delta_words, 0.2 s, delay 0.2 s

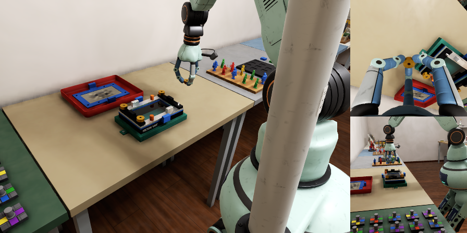R 79 397 867, 1 100 1, -70 1 -71, 19, tips 0 -17 146, 15 9 146, -16 9 146. Base. Camera 509, 4 55 83, 100 -8 0

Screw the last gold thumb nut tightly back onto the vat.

R left 25 near 85 tipnear 1 ccw 42 close 15t500511495i485492492m515491492
